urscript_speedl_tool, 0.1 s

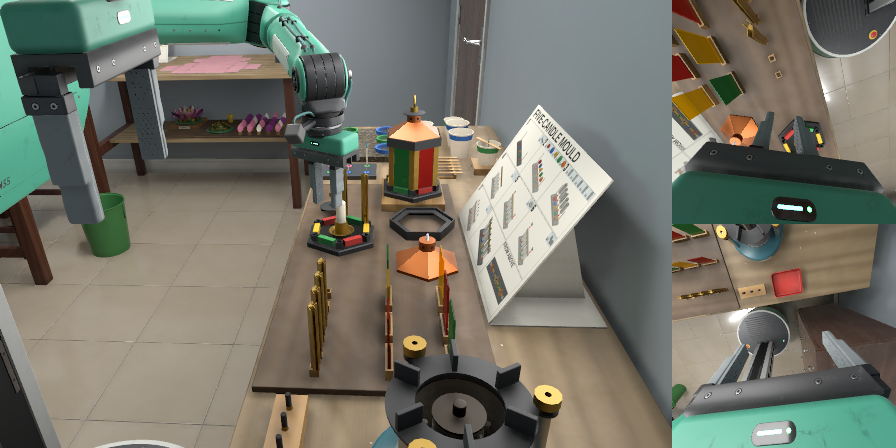R -164 141 376, 0 100 0, -7 0 -100, 110. L -29 387 862, 1 100 -1, -80 1 60, 30. Base. Camera 575, -2 45 89, 100 3 0

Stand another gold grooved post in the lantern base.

speedl(in_tool([0.000, 0.000, 0.000, 0.00, 0.00, 0.00]), a=5) # right
rq_move(0) # right
speedl(in_tool([0.243, -0.101, 0.021, -0.01, -0.09, -1.13]), a=5) # left
rq_move(186) # left
set_base([0.000, 0.000, 0.00])
